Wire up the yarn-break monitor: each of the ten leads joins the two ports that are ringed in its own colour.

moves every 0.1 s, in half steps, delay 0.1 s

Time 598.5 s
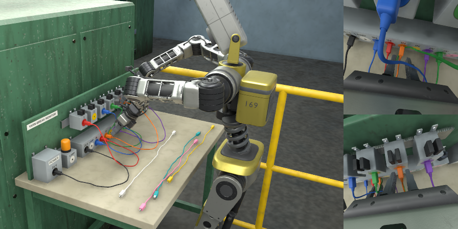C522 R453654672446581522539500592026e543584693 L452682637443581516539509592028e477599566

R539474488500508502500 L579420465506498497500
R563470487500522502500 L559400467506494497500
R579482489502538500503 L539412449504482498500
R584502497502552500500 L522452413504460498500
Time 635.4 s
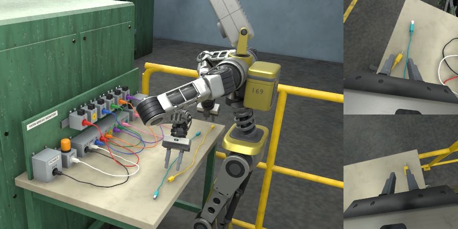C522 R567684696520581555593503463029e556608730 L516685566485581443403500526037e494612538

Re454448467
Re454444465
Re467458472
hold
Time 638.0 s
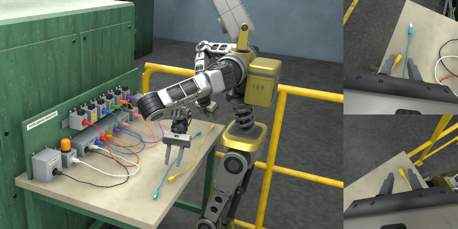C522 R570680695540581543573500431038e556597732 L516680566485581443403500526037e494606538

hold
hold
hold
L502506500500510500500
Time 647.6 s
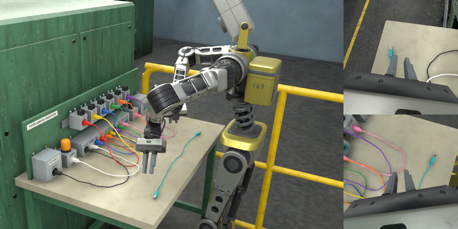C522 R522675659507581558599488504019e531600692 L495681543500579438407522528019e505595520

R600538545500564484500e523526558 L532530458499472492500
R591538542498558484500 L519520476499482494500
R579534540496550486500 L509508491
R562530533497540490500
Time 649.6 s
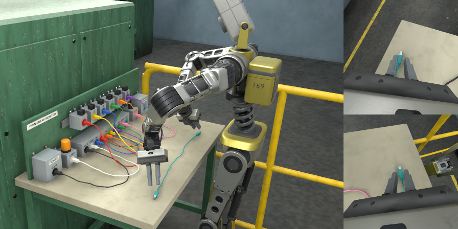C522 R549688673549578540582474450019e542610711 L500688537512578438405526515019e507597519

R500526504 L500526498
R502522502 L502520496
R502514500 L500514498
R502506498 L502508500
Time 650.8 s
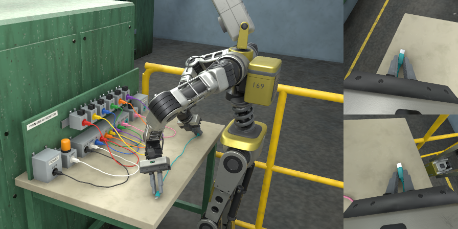C522 R552694672551576539583467455015e542614708 L504694536515577438407532517015e506601521

R498500500509446523500 L500502500505516524500
R498500502507440529500 L500500500507518527500
R498500500505444530485 L498500500509518527485
R500500500502466518500 L500500500506510519500
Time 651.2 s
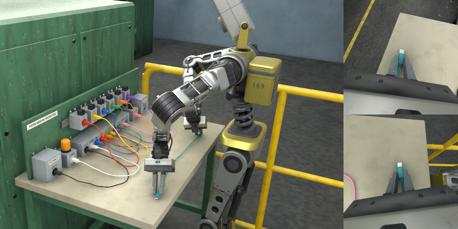C522 R552694672518580557598486490015e537612701 L504694536494580440405515529015e510600517

hold
hold
R498500500500500500500
R500500500
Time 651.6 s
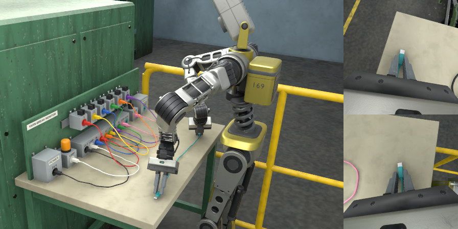C522 R552694672508581559600491499013e537612700 L504695536487580442406508532013e511600516

R500498500 L498496500
R500490500 L496480504500502500500
R496480502 L497462512500504500500
R489468509500496500500 L493444545500516500500
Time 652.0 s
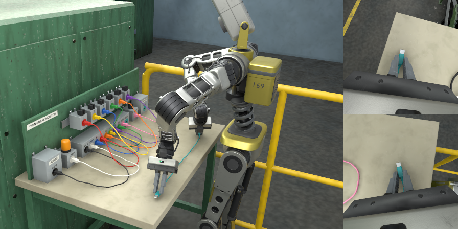C522 R552693672507581559600491500013e537610700 L503692536487581442406508533013e512598515

R482460518500490500500 L489434582500528502500
R471458529500484500500 L486442608500538504500
R464462538500480502500 L483456621502542504500
R458470543500476502500 L482468627502544504500
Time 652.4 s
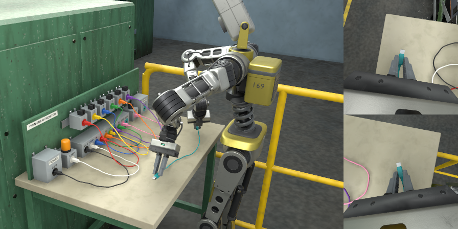C522 R547684676502581559599492509013e536601706 L501679554473581447415506553013e503601524

R455480545500474502500 L484474629502544504500
R453488548500472502500 L486476630504544504500
R453494549498472502500e521470542 L486476630504544504500e444504613
R451498548498472502500e534488557 L484474631504546502500e445472623
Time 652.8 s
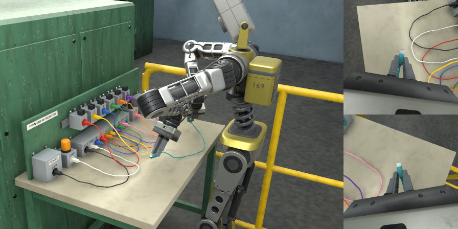C522 R537680686489581558596493528013e539592713 L498673582456581461437503577013e490605546

R453500548498472502500e543502562 L484474631502546502500e457464620
R453500548498472504500e549506561 L484474631502544502500e476476607
R453500548498472504500e546498555 L486476630502544500500e486480590
R453500548498472502500e548498551 L484476631502544500500e493478581
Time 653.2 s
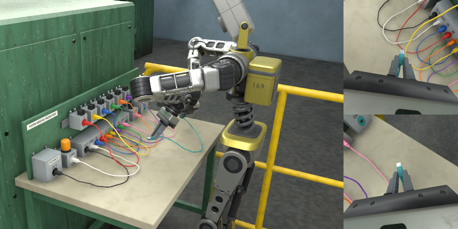C522 R527680697475581553588496547013e549592726 L494668610445581479466501594013e484599570

R453500548498474502500e547494545 L484476629502546500500e498474575
R453500548498474502500e551502543 L484474631502546500500
R453500546498472502500e557506544 L484472631502546500500
R455500545498472502500e555504538 L484474631500544500500
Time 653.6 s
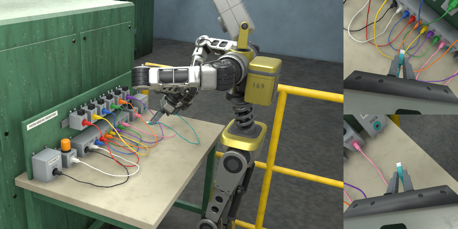C522 R517680707464581547577497564013e560592736 L491663638441581499499500600013e484593585

R455500547498472502500e550502531 L484478629500544500500
R453502548498474502500e549504529 L484494625502544500500
R453502546498474502500e545508523 L481512615502540500500
R455504545498472502500e538508518 L473546582502526500500
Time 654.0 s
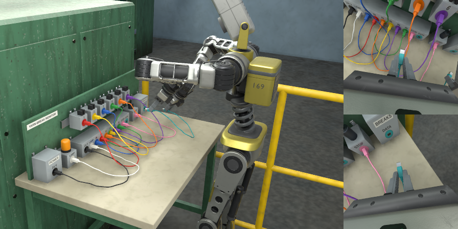C522 R507680717455581537563499578013e570593741 L488659666444581518531500595013e487591598

R455506545498472500500e530508513 L469580546502512500500
R457510543500474500500e521512508 L466594524
R458516541500476500500 L464592516500502500500
R464522534500482500500 L458582525
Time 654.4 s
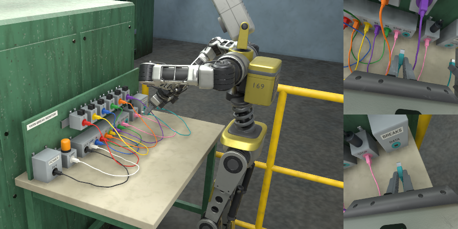C522 R497682727448581527546499589013e574595743 L481675676446581523539500592013e490601602

R470526523500490500500e489518493 L453566533
R479526512500496500500e495524494 L457544529
R487518506e500524496 L464526518
R494508501e500512498 L479514508
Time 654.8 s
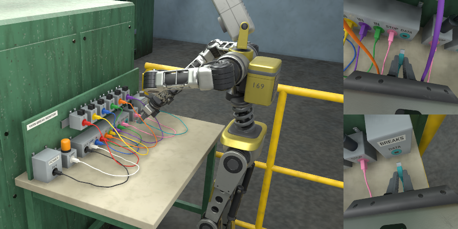C522 R491688732446581523540500592013e573599742 L472687683446581523540500592013e494608608

R498504500e502504500 L492506501
Re500498500
hold
hold
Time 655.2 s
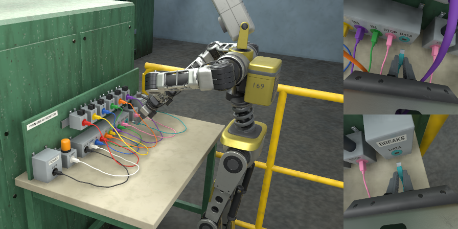C522 R491688732446581524540500592013e572600742 L470688683446581523539500592013e495608608

R492498505500500502500 L489502505500500502500
R481498510 L477504511502500504500
R473500513500500502500 L467504514502500504500
R469500513 L463502514
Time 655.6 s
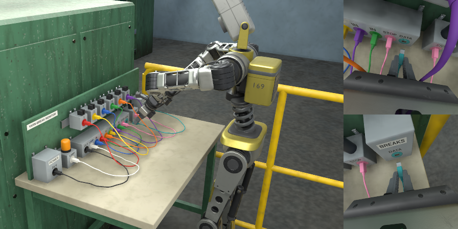C522 R488688733446581524540500592013e571600741 L467689685444580524539500592013e496609609

R471500511 L469502513
R475498511 L477500511
R479498508 L479500508
R477498511502500502500 L473498509
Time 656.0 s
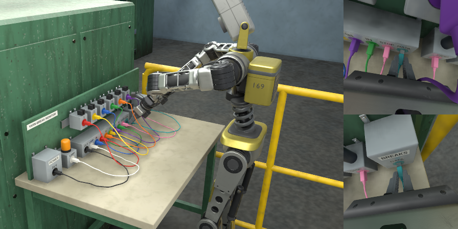C522 R483688735446581523540500592013e567600739 L462689687444580524539500592013e498610612

R473498513 L471498511
R471498513 L467498512
R471498513 L467498512
R481498510 L477500509
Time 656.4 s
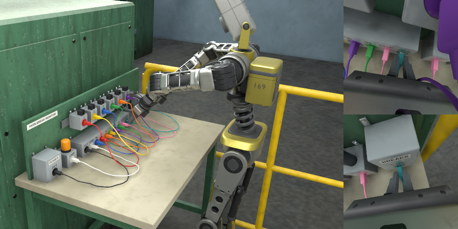C522 R481688736446581524540499592013e565600738 L460689688445580523539500592013e499611613

R492498505 L488500503
R504498500 L500500498
R506498499 L502500498
hold
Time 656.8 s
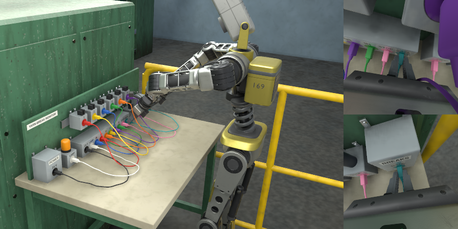C522 R481688736445580524540499592013e566600739 L460689688445580524539499592013e498610612

hold
hold
hold
L502498498
L504498498498500502500
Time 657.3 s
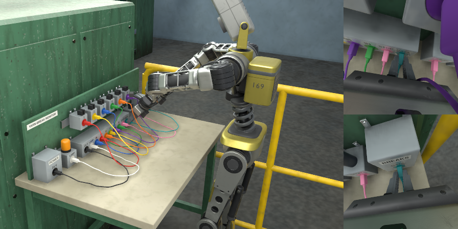C522 R481688736445580524539500592013e567600739 L460689688444579524539499592013e498610612

R504498500500500500500
hold
L504498498
hold
R504498500500500500513 L504498498500498500513
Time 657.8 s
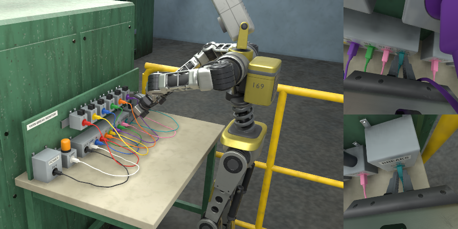C522 R481688736445580524539500592013e567600739 L460689688444579524540500592013e498610612

hold
hold
R502500500
R508494497 L506496497
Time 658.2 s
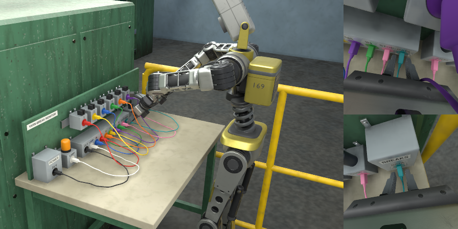C522 R482688736445580524539500592026e567600739 L460689688444579524539500592026e498610612

R517482492 L517484492498500498500
R533462486500502498500 L536472484
R548442479500506496500 L560466475498500496500
R561428471498512498503e543456523 L577460467500500496503
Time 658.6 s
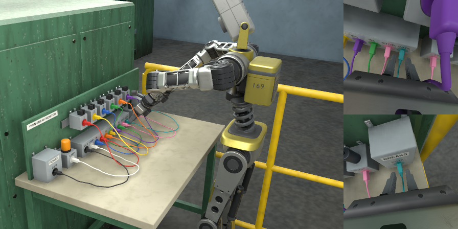C522 R487682734446581524540499592026e573595742 L466685685445580523539500592026e494606608

R569420468500518500500 L585454464500500498500
R575420466500524500500 L579438465
R582426461500528498500 L559416473
R580442461500526498500 L545406469498496500500
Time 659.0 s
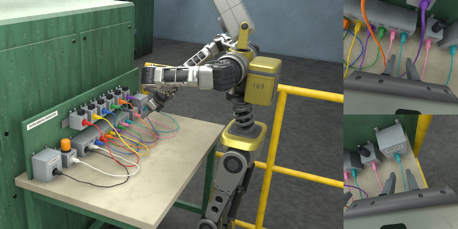C522 R502666727450581531553500585029e583588747 L482673678446581523539500592029e490597603

R571462466500522500500 L539412453498488500500
R550480478500516500500 L534432430500478500500
R523494489 L532460404500468500500
R506500497500504498500 L527482398500466498500
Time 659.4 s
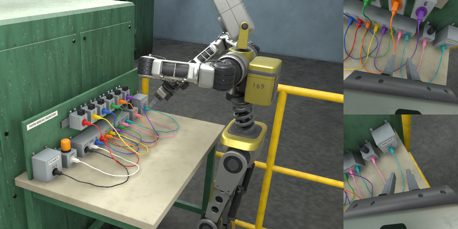C522 R515658720455581538564500577029e587587747 L491656666443580517529500596029e486588597

L521494413500470498500
L513498440498478500500
L507500473
hold
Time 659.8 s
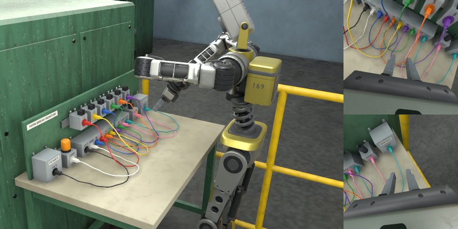C522 R515658720456581538565500576029e586587747 L495654650441581506511500599029e485589592

L500502500
hold
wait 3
L498500502
hold
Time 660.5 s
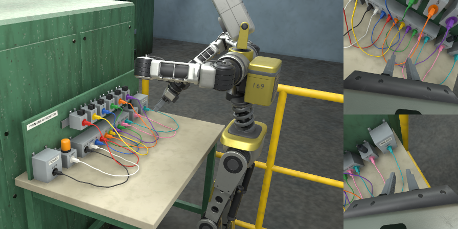C522 R515658720456581538565500576029e586587747 L495655650441581506510500599029e485589592

L500500500
hold
L496500498500500500497
L477506493500506504497
L454514487501512510500
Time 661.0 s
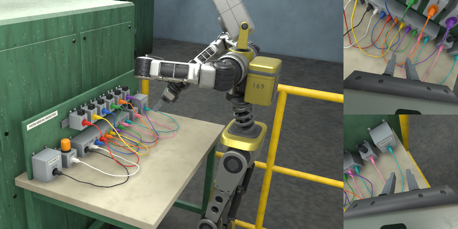C522 R515658720456581538565500576029e586587747 L493655649440580507512500599026e485588590

L427522478504518518500
L407526474506522521497
L401530475506524521500
L403534481506524521500
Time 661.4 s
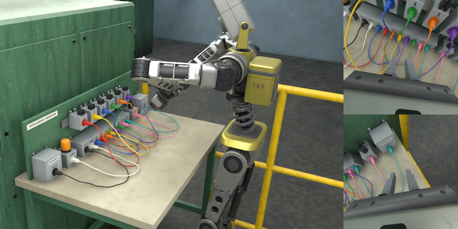C522 R515658720456581538565500576029e586587747 L474661645432570519527500596023e483588577

L415540491506518519500
L426546502506514517500e502514496
L437550513506510513500e503468564
L444546518503506510500e511440614
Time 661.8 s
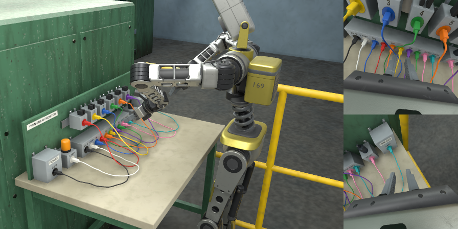C522 R515658720456581538565500576029e586587747 L458671644426560530538500593023e483588578

L448534520501502506500e514464593
Re500498502 L456526517
L465526512500498500500
L469524511
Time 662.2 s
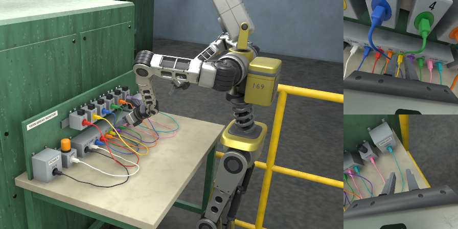C522 R515658720455581538565500576029e586587747 L448677648425558531538500592023e485585591

L477522513
L481514510
L490508503
hold
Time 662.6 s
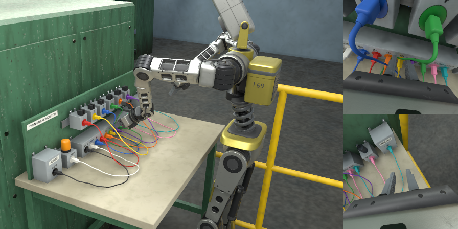C522 R515658720456581538565500576029e586587747 L444681650425558531538500592023e485589592

hold
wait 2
L496502500
L494504501500500500477
hold
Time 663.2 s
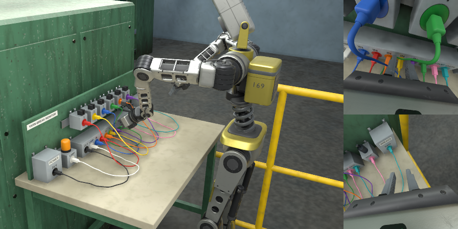C522 R515658720456581538565500576029e586587747 L443681650425558531538500592023e485590592

L498500500
hold
L500500502
L502500504
L507502507
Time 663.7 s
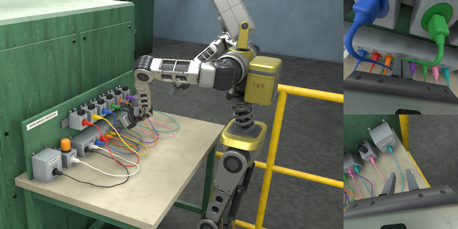C522 R515658720456581538565500576029e586587747 L443681650425558531538501592003e485590593

L511502513502502502500
L516502516
L520500520
L524498519
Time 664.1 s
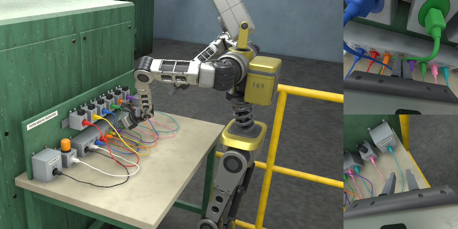C522 R515658720456581538565500576029e586587747 L445682652424558531538500592003e486591594

L528498513e500508500
L533496508
L534492502
L532490496
